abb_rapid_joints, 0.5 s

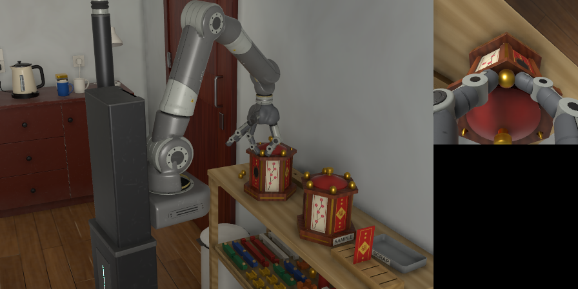R joints 2 14 20 115 -23 62 -113, 502 128 196, 0 -1 -100, -47 88 0, 18, tips 0 -21 176, 30 124 157, 0 21 178, -30 124 157. Torso joints 746. Base. Camera -559 -1283 826, 49 81 -33, 85 -52 0
MoveAbsJ [1.9,13.6,20.5,114.6,-22.9,61.9,-112.9], vmax, fine, tool0;
g_MoveTo 18.3;
Set_thumb [0.0,-20.9,176.3];
Set_index [30.3,124.5,156.8];
Set_middle [0.0,20.7,178.3];
Set_ring [-30.3,124.5,156.8];
Set_torso [746.1];
Set_base [0.0,0.0,0.0];

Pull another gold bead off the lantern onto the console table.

MoveAbsJ [4.7,14.1,20.9,113.7,-18.8,63.4,-118.5], vmax, fine, tool0;
g_MoveTo 0.0;
Set_thumb [0.0,4.6,164.4];
Set_index [30.3,112.9,166.4];
Set_middle [0.0,-16.1,159.2];
Set_ring [-30.3,112.9,166.4];
